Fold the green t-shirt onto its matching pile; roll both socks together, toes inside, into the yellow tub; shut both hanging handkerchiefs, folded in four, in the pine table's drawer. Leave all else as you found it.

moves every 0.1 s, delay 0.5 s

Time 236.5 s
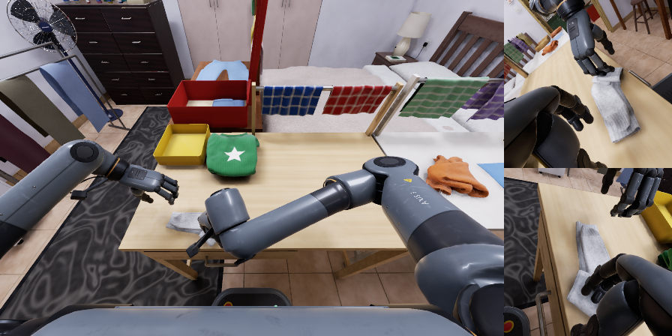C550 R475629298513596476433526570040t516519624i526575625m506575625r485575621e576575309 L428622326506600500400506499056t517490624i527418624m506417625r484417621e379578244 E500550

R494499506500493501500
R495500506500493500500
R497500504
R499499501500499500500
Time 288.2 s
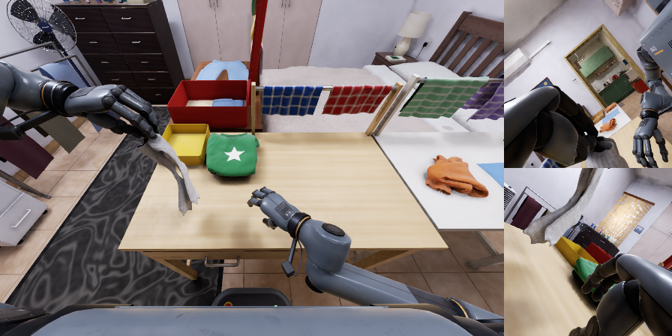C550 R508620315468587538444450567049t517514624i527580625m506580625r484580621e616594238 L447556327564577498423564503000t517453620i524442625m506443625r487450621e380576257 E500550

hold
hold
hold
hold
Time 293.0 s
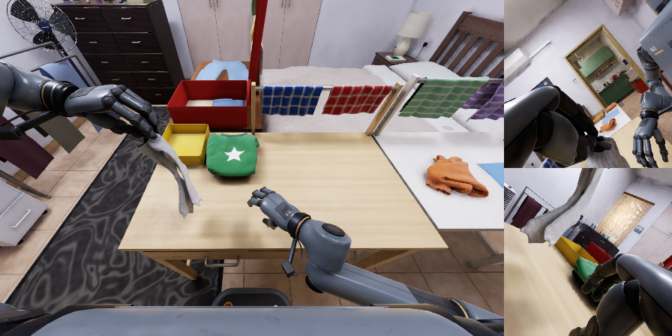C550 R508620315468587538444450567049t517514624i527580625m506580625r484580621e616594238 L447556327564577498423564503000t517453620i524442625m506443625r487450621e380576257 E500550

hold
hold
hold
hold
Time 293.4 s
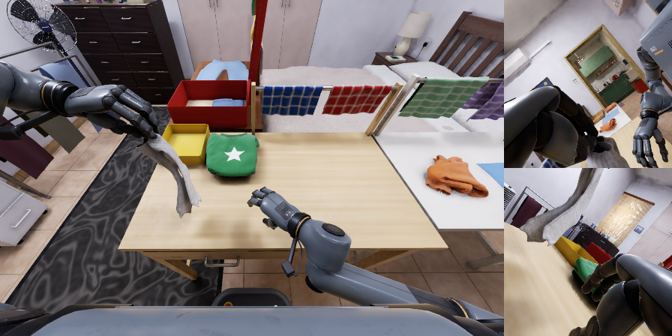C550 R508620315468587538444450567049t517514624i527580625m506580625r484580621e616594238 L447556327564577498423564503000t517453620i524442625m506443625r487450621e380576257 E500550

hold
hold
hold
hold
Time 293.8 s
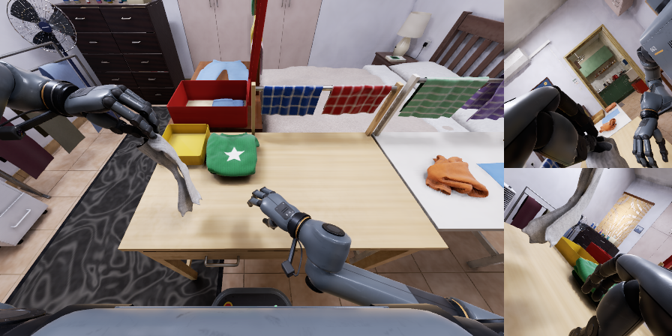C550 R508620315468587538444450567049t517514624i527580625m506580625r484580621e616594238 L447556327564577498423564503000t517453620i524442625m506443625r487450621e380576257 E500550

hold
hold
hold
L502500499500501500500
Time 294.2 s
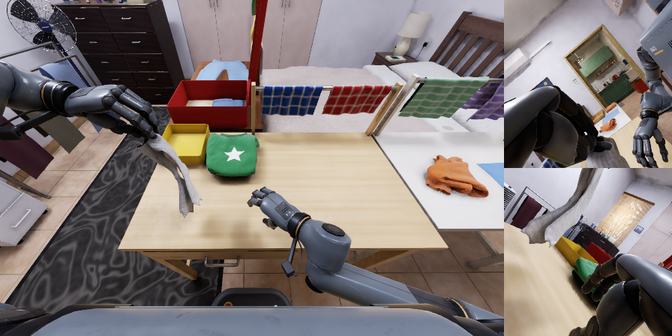C550 R508620315468587538444450567049t517514624i527580625m506580625r484580621e616594238 L447556327564577498423564503000t517453620i524442625m506443625r487450621e380576257 E500550

L505500497
L509501495500502500500
L512502494500502500500
L516503492500502499500
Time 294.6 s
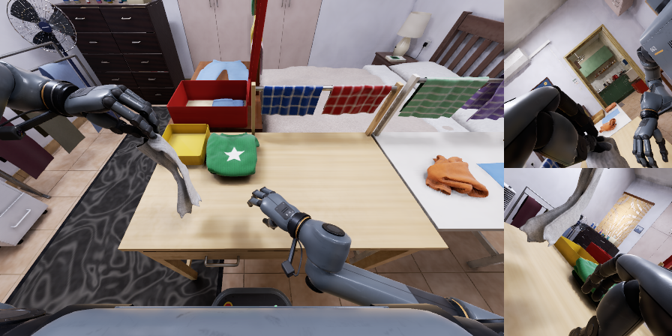C550 R508620315468587538444450567049t517514624i527580625m506580625r484580621e616594238 L447556327564577498423564503000t517453620i524442625m506443625r487450621e380576257 E500550

L519504490500502499500
L521504489500502500500
L522504488500502500500e500500499
L523504488500502500500e500500499
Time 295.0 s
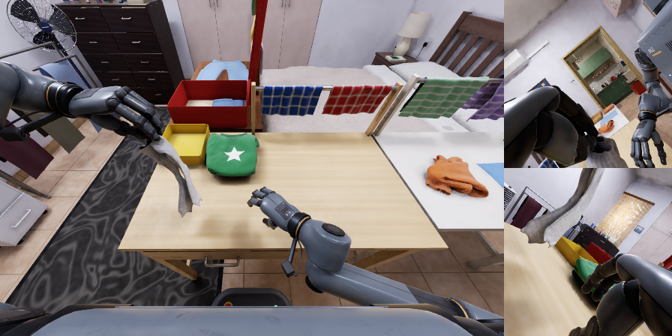C550 R508620315468587538444450567049t517514624i527580625m506580625r484580621e616594238 L450557326564577496423564505000t517453620i524442625m506443625r487450621e380577258 E500550

L524505487500502500500e501501500
L524506487500502500500e501502500
L523506488500502500500e501502501
L521505489500502499500e501502501
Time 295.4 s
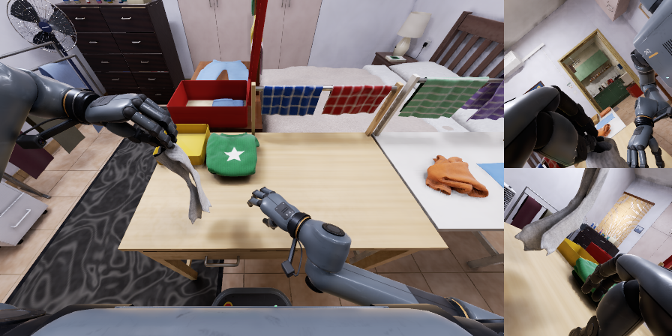C550 R508620315468587538444450567049t517514624i527580625m506580625r484580621e616594238 L459558321564577494424564507000t517453620i524442625m506443625r487450621e381579257 E500550

L519505490500502499500
L517506491500502500500
L514506493500502500500
L509506495500502500500
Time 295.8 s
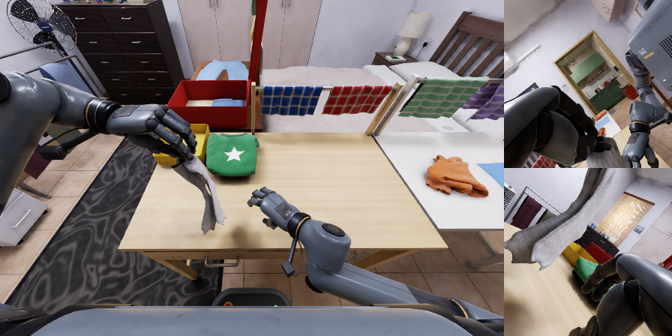C550 R508620315468587538444450567049t517514624i527580625m506580625r484580621e616594238 L469561316563577492424564510000t517453620i524442625m506443625r487450621e381579257 E500550

L505507497
L502507498500501500500
L500506499
L499507500
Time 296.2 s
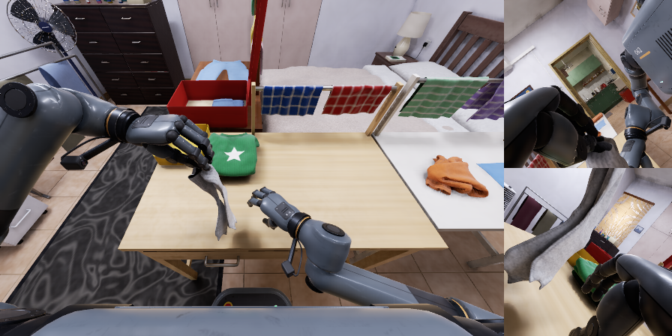C550 R508620315468587538444450567049t517514624i527580625m506580625r484580621e616594238 L477564311563577490424564512000t517453620i524442625m506443625r487450621e382579258 E500550

L498508500
L497509500
L497510500
L495511500
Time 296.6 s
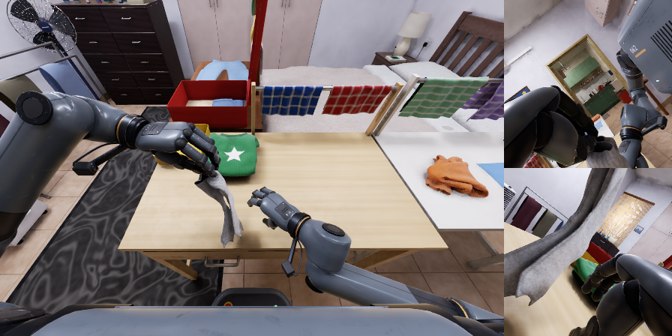C550 R508620315468587538444450567049t517514624i527580625m506580625r484580621e616594238 L479566310563577489424564513000t517453620i524442625m506443625r487450621e382581258 E500550

L492512501
L488514501e499502489
L485515502e499502488
L483516503e500503489
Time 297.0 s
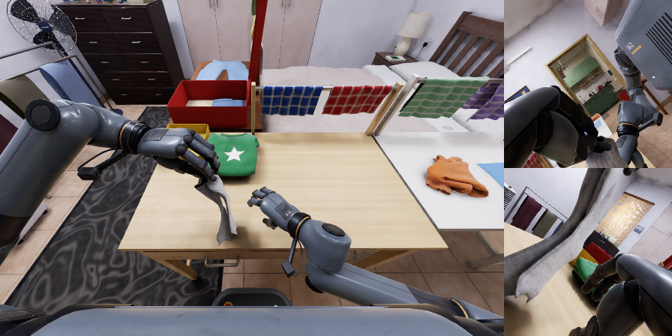C550 R508620315468587538444450567049t517514624i527580625m506580625r484580621e616594238 L478570310563577489424564513000t517453620i524442625m506443625r487450621e382582257 E500550

L482517503e500504489
L482517503e500503490
L483517503
L483518505500499500500
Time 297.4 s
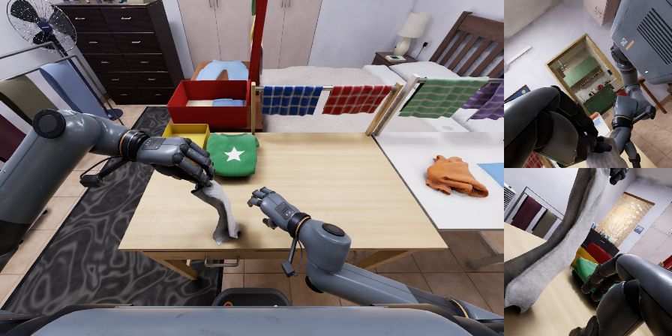C550 R508620314468587538444450567049t517514624i527580625m506580625r484580621e616594238 L474576311563577489424564513000t517453620i524442625m506443625r487450621e383584253 E500550

L483519506
L483520508500499500500
L483522510500498501500
L483522511500498501500
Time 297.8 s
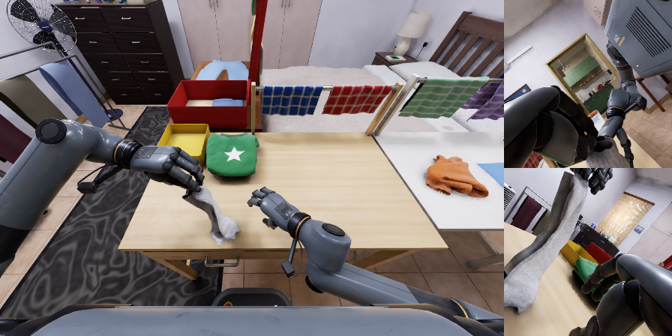C550 R508620314468587538444450567049t517514624i527580625m506580625r484580621e616594238 L467583312563577489425564513000t517453620i524442625m506443625r487450621e383585248 E500550

L483521511500498500500e501501501
L485518511500498500500
L488516510
L491511507500498501500
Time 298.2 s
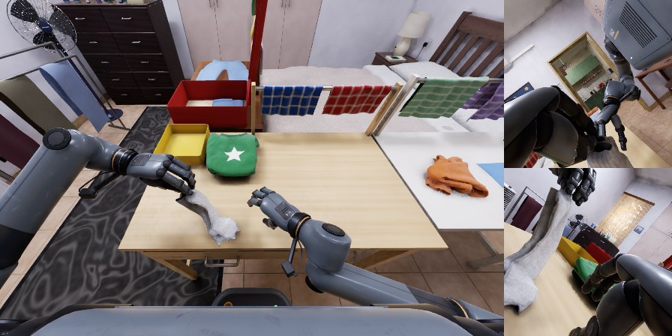C550 R508620315468587538444450567049t517514624i527580625m506580625r484580621e616594238 L459592315564576490425565512000t517453620i524442625m506443625r487450621e384588245 E500550

L494507504
L497503502
hold
L500500500
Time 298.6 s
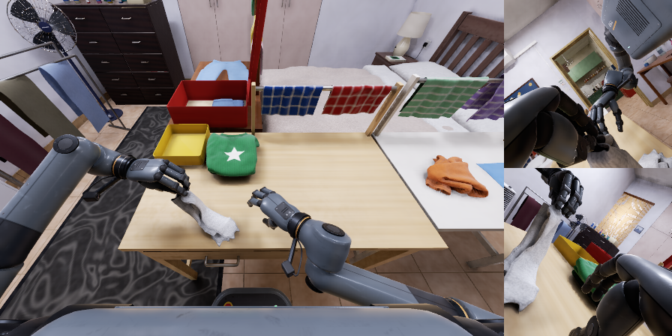C550 R508620315468587538444450567049t517514624i527580625m506580625r484580621e616594238 L452601320564576492424565510000t517453620i524442625m506443625r487450621e385589245 E500550

hold
L501499499
L502495498
L504489497
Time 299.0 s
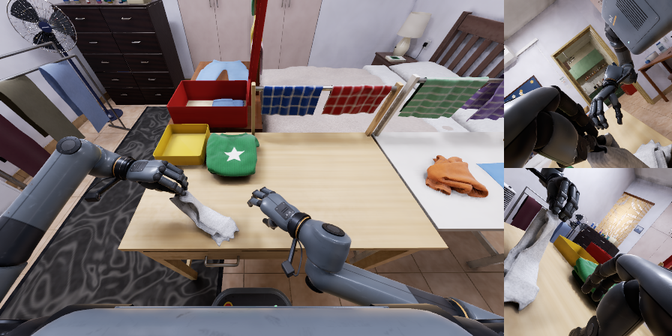C550 R508620315468587538444450567049t517514624i527580625m506580625r484580621e616594238 L450604322564577493424564508000t517453620i524442625m506443625r487450621e385589245 E500550

L508481495
L511475493500501499500
L513470492
L514467491500501500500e495491502
L513469491500501500500e494489503
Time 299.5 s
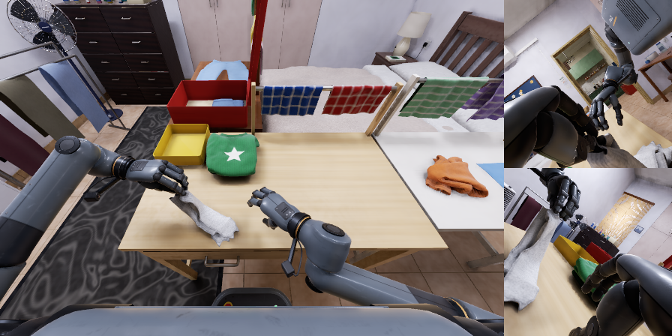C550 R508620314468587538444450567049t517514624i527580625m506580625r484580621e616594238 L451602321564577493424564508000t517453620i524442625m506443625r487450621e385589245 E500550

L512472492
L509479494500501499500
L505487496
L499497500
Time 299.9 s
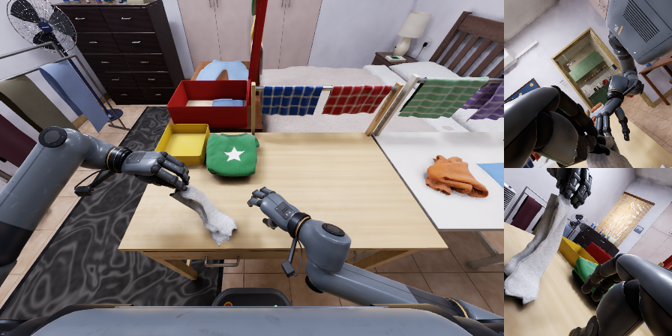C550 R508620315468587538444450567049t517514624i527580625m506580625r484580621e616594238 L456591318564577492424564509000t517453620i524442625m506443625r487450621e384588245 E500550

L492506502
L485514504500499500500
L479519506500498500500
L475523507
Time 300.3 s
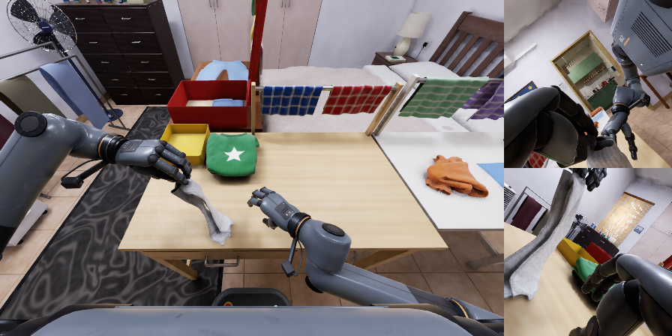C550 R508620315468587538444450567049t517514624i527580625m506580625r484580621e616594238 L460580315564577491424564510000t517453620i524442625m506443625r487450621e382584247 E500550

L474524507500499500500e501502495
L476523507500499500500
L478521506500499501500
L483516505500499501500
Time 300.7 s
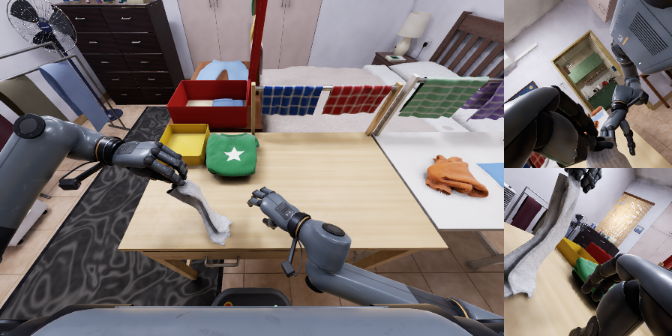C550 R508620315468587538444450567049t517514624i527580625m506580625r484580621e616594238 L456583316564576492424564510000t517453620i524442625m506443625r487450621e382585245 E500550

L489511503500498500500
L495505501
L499501500500500501500
hold
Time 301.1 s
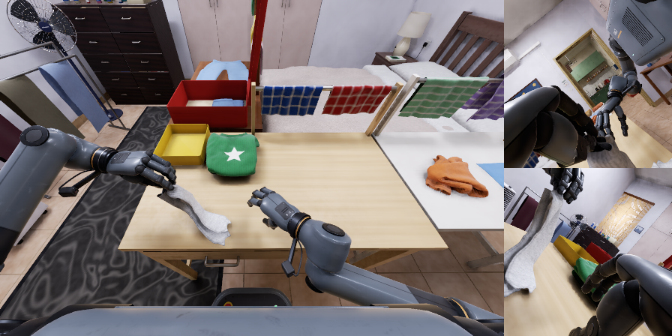C550 R508620314468587538444450567049t517514624i527580625m506580625r484580621e616594238 L445594319564576493424565508000t517453620i524442625m506443625r487450621e383586243 E500550

hold
hold
L496504500500498503500
L493509499500496506500
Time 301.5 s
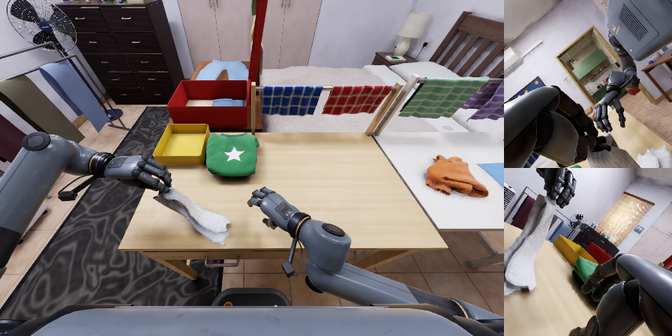C550 R508620315468587538444450567049t517514624i527580625m506580625r484580621e616594238 L441598321565576494424565507000t517453620i524442625m506443625r487450621e384588242 E500550

L488515498500496507500
L484521498500496507500
L481526498500496507500e498496490
L481528498501496507500e498496490
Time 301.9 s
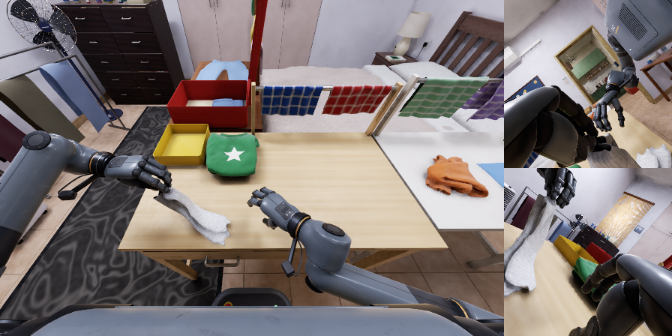C550 R508620314468587538444450567049t517514624i527580625m506580625r484580621e616594238 L441598321564577494423564507000t517453620i524442625m506443625r487450621e384587242 E500550

L482527498501496507500e499497491
L484525498500497507500i498521491e500498492
L487523497499497510500e498495493
L490521497499497513500e496491493
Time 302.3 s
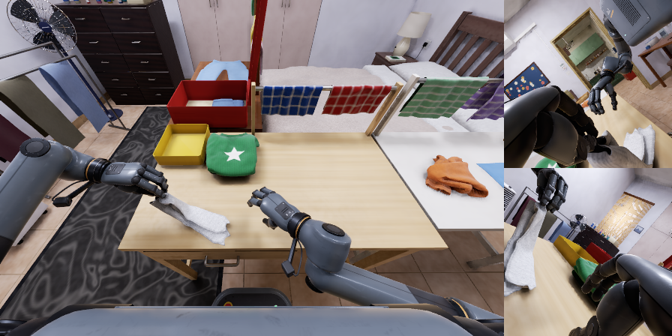C550 R508620315468587538444450567049t517514624i527580625m506580625r484580621e616594238 L434606320555583498417555502000t517453620i524442625m506443625r487450621e383586239 E500550

L491520497499497514500e496490494
L491520497499497514500e496490495
L492520497499497513500e496490495
L494518497500497513500
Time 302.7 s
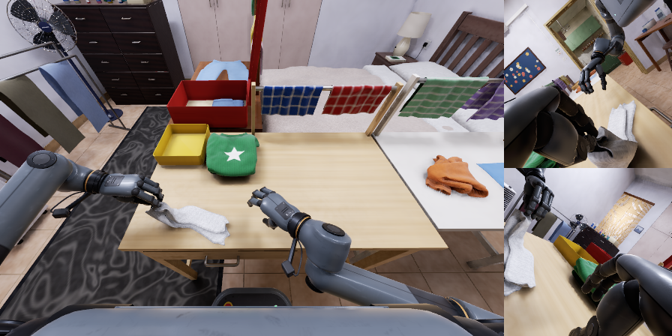C550 R508620315468587538444450567049t517514624i527580625m506580625r484580621e616594238 L427618319546589501411546497000t517453621i524442625m506443625r487450621e382585235 E500550

L496515498500498514500
L497513499499498514500
L499510500499498510500
L499507500499499506500
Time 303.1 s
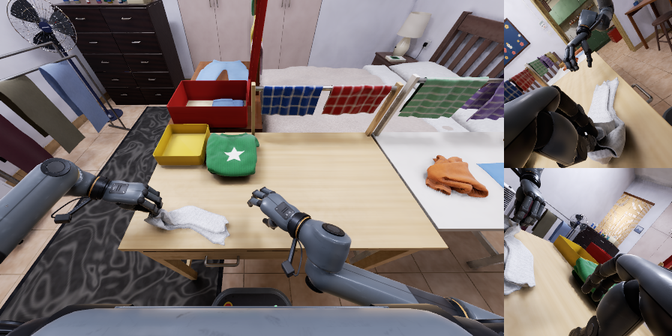C550 R508620315468587538444450567049t517514624i527580625m506580625r484580621e616594238 L422627318527596501404527492000t517453621i524442625m506443625r487450621e381581232 E500550

L498504500t503483492i499516493m500508496r500498500
L498502499500500501500t501499499i499506497m500503498r499494500
L497501499499500501500t500511503i500498500m500498500r499492500
L496501500t500512503i500499500m500499500
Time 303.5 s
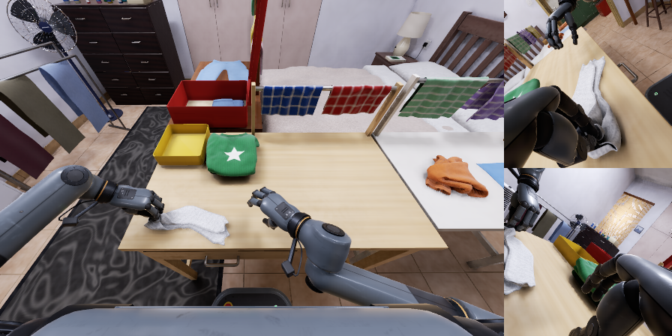C550 R508620315468587538444450567049t517514624i527580625m506580625r484580621e616594238 L419634317507600501401507489000t517453621i524442625m506443625r487450621e379576231 E500550

L497501500499500500500t500515502i501494500m500494500r499493500
L497501500499500500500t500507501i500497500m500496500r500497500
L496501500499500501500t500506500i501492500m500492500r499494500
L497500500499500501500t500502500i501494500r500497500
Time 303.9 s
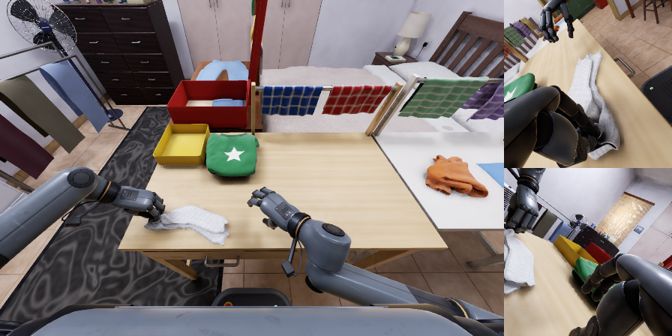C550 R508620315468587538444450567049t517514624i527580625m506580625r484580621e616594238 L419635317503600500401503488000t517455621i524442625m506442625r487446621e378575232 E500550

L497500500499500501500t500505500i501492500m500492500r499494500
L497501500t500503500r500497500
L497501500499500500500t500505500i501492500m500492500r500495500
L497501499498500500500
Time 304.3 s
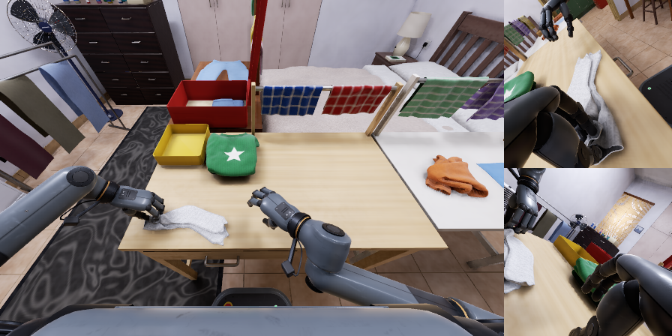C550 R508620315468587538444450567049t517514624i527580625m506580625r484580621e616594238 L417636317503600498401502488015t517469624i525438625m506438624r486439621e378575233 E500550

L497501499t500505500i501492500m500493500r500495500
L498501500499500501500
L499500500i500497500m500498501
Lm500500501
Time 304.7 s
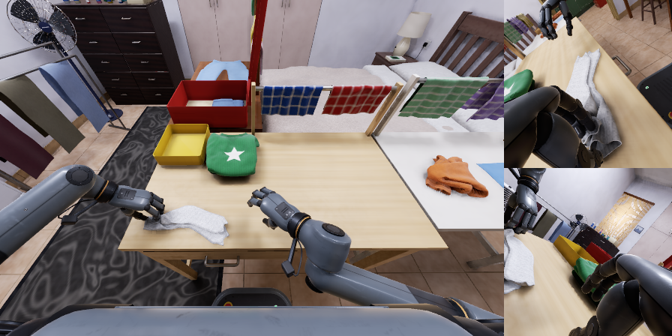C550 R508620315468587538444450567049t517514624i527580625m506580625r484580621e616594238 L416636317501600497401501488027t517473624i526430624m506430624r486433621e378575233 E500550

L500495500i500501500m500502501
L500489501i500502500m500502500
L500484501i500503500m500503500
L500481501i500503500m500503499
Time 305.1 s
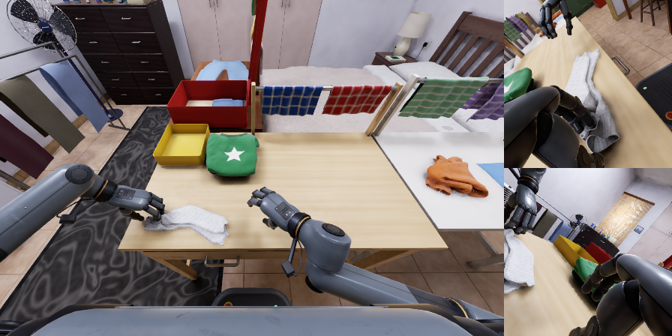C550 R508620315468587538444450567049t517514624i527580625m506580625r484580621e616594238 L415636317501600495401500488039t517478623i526423624m506423624r485428621e378574234 E500550

L500479502i500503501
L500479502
L500483502i500501500m500501500
L500487501
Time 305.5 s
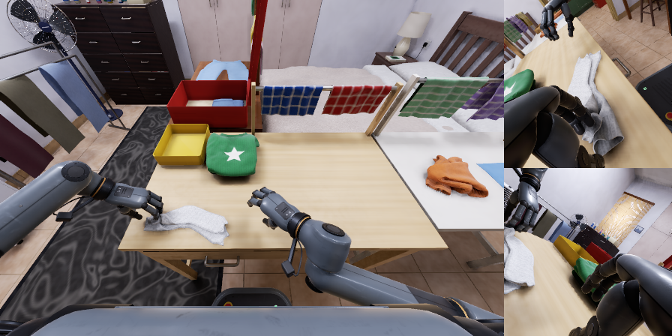C550 R508620315468587538444450567049t517514624i527580625m506580625r484580621e616594238 L415632317501600495401500488038t517479623i526424624m506424625r485428621e378573234 E500550

L500492501
hold
hold
hold
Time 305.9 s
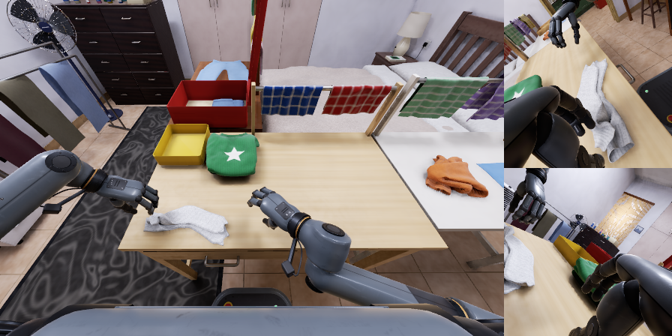C550 R508620315468587538444450567049t517514624i527580625m506580625r484580621e616594238 L415623318501600495401500488035t517479623i526427625m506427624r485428621e377571234 E500550

R494500499498496499500t500501500i500499500m500499500r500499500e512479536
R491500499496493497500e520456568
R494501503496493495500t500502500m500498500e514447571
R489502504495492494500t500503500i500498500r500498500e501459561
R478502502494489492500t500501500i500499500r500499500e488479554
